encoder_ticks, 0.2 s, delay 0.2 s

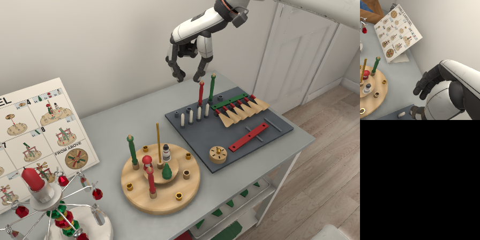R joints 4 12 79 8 76 -74, 668 70 276, 0 1 -100, 74 67 1, 26, tips 21 43 177, 34 90 178, 9 90 178, -14 57 93, -30 55 84. Torso joints 395. Base. Camera 188 417 644, 61 -40 -68, -55 -84 1
2095,2184,2943,2135,2916,1203,26,21,43,177,34,90,178,9,90,178,-14,57,93,-30,55,84,395,0,0,2048

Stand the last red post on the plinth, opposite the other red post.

2167,2292,2843,2138,2907,1204,25,21,43,177,34,90,178,9,90,178,-14,57,93,-30,56,84,395,0,0,2048
